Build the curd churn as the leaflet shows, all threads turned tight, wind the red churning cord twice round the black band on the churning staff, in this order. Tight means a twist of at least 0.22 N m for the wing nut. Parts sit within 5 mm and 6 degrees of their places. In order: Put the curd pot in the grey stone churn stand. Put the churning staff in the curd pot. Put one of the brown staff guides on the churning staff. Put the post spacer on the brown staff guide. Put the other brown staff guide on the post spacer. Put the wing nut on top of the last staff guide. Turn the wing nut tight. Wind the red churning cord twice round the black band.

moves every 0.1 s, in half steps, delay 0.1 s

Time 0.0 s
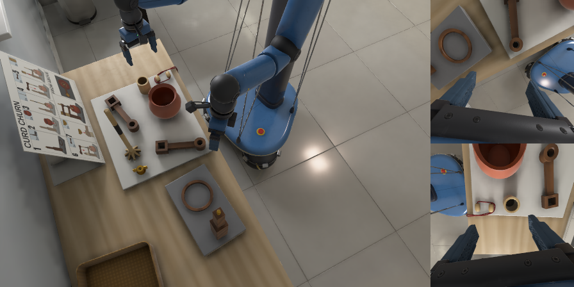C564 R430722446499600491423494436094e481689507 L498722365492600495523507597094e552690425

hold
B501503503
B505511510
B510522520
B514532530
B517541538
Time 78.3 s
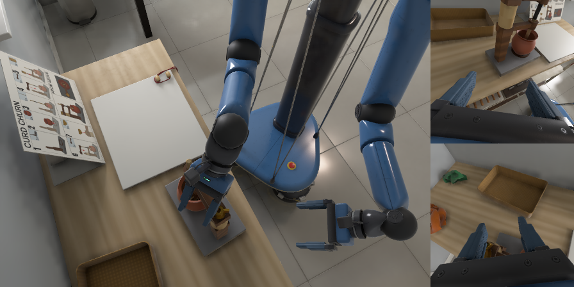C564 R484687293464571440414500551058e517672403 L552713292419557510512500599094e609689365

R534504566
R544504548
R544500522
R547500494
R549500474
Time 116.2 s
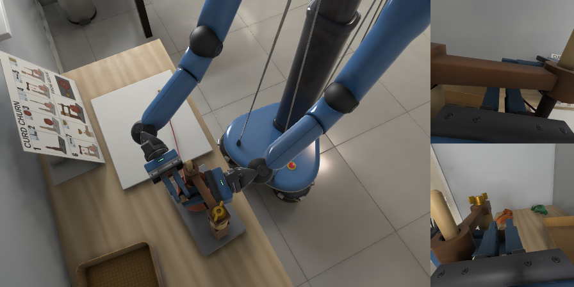C564 R476700306553500415415500447017e491673416 L473708308407501464464500593015e588689378

hold
hold
hold
R500500504
R493500513
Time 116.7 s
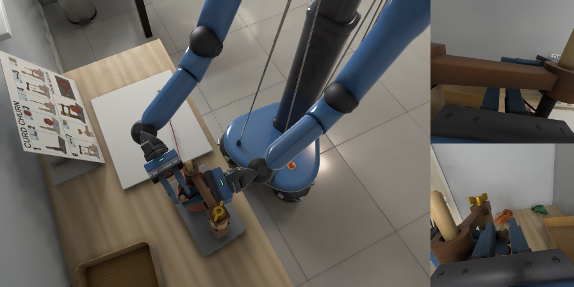C564 R476700306553500415415500447028e491673416 L473708308407501464464500593015e588689378

R483500531 L506498503
R469500551 L515498507
R460500566 L531498513
R457504576504502502500 L548498521
R462516579510502505500 L558498526
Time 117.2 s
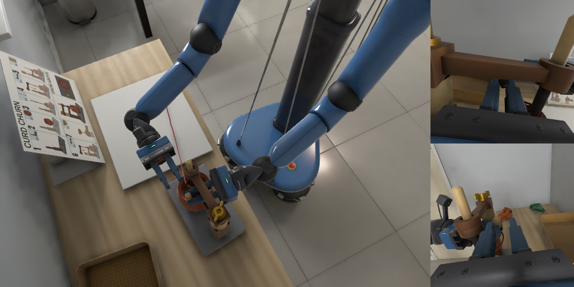C564 R468700319552501415415500448028e490677423 L478708309407501464464500593015e592691380

R475536574517502510500 L562496528
R488552565525502516500 L561496530
R495558556529502517500 L561498532
R495560552529502517503 L563494532
R495560554531504517500 L564484524500502500500
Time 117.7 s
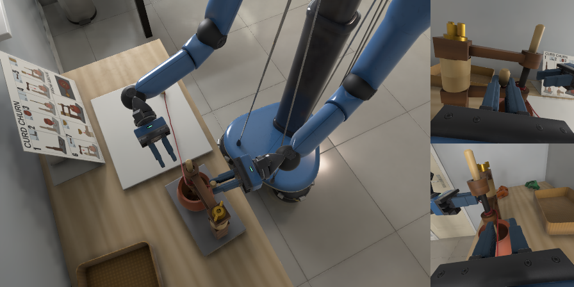C564 R463713337549525416414500450028e495685436 L495708318407501464464500593015e606694392

R497560554531504517500 L563468510500504498500
R497558554531502517500 L557452491500504496500
R497558554531502517500 L550442479500506496500
R497560554531504517500 L547438472503508494500
R495560554531504517500 L547438470503506494500
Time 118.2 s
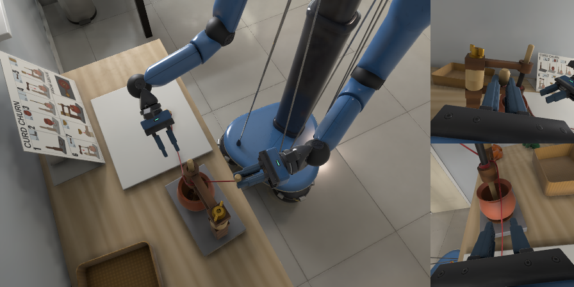C564 R462730353540555426412500453031e501689443 L511696317405505468468501595015e614695400

R495558556531504517500 L547438468503506494500
R495550550529502515500 L547436470501508494500
R499536536521502510500 L547436472501506494500
R500522522514502505500 L547438470501506494500
R499510510 L547438470503508494500
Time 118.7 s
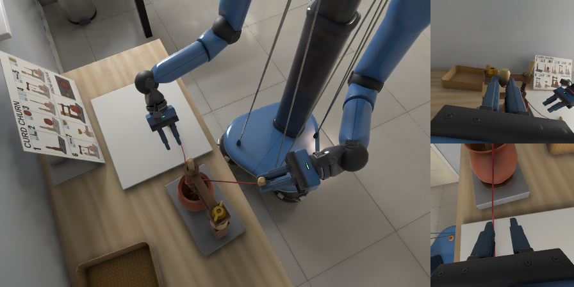C564 R461743365529575441411500455031e507691448 L524679309404511474474500597015e612695396

L547438470503508494500
L545440472501506494500
L540446476501506494500
L528462483500504496500
L517476492500502498500
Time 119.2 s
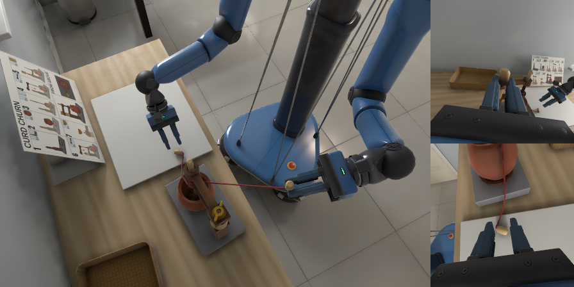C564 R460744366529577442411500455031e507691448 L537663301403517480480500598015e609693382

L508490497
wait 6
L500500500
hold
hold
R504502496502490502500
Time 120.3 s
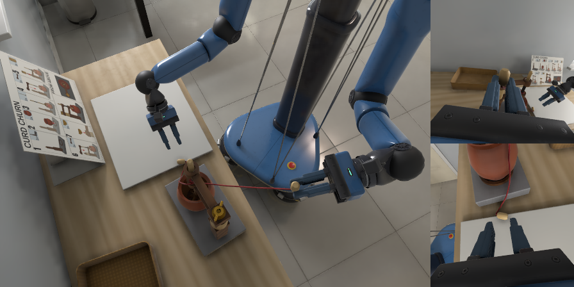C564 R460744366529576442411500455031e507691448 L538662300403518481480500598015e609693379

R507504493504480502503
R509506489506472503500
R511508489506466505500
R511510487506464505500
R509510487506464505500
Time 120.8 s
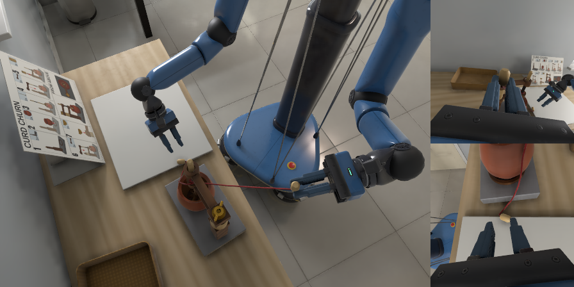C564 R462745364538579452422500438031e502689442 L538662300403518481480500598015e609693379

R509508487505462507500 L500498500
R509508489505462507500
R509508489505464507500
R509508489503464506500
R509510487503464506500
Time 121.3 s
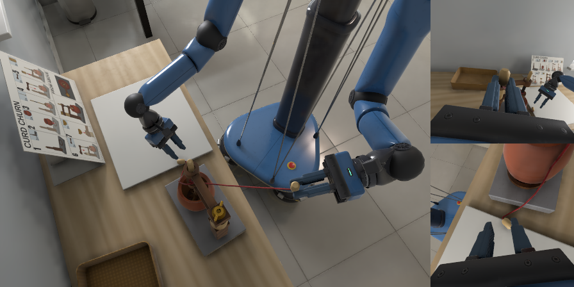C564 R465748360547584471448500414034e494683431 L538661300403518481480500598015e609693378

R507514487503464506500
R505526488501470506500
R503540492502478504500
R502540498
R500530500500498502500
